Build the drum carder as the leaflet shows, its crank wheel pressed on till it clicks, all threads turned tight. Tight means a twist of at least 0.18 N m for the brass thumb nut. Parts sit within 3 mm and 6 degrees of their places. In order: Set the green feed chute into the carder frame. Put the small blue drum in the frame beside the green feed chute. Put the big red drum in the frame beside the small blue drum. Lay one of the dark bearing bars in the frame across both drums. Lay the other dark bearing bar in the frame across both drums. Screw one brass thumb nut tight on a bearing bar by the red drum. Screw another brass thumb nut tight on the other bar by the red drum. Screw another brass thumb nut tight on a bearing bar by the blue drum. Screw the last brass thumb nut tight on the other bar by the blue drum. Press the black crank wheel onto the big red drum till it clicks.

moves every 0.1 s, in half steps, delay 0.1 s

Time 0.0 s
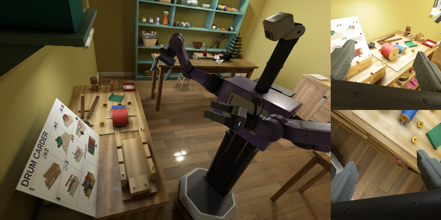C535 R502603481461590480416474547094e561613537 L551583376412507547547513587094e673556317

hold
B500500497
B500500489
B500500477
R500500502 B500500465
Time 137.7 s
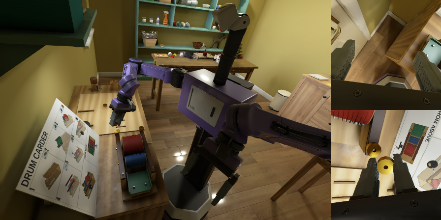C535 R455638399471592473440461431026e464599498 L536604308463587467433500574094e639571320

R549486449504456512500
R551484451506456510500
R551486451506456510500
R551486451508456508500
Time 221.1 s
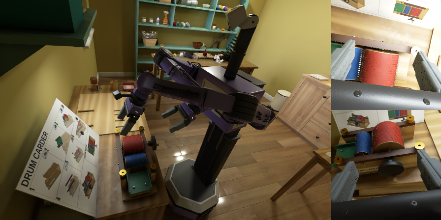C535 R516625396417549472467500595094e506572468 L468621379457589485468500595093e570567357

hold
hold
hold
hold
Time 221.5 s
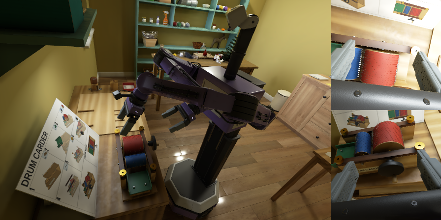C535 R516625396417549472467500595094e506572468 L468621379457589485468500595093e570567357

done
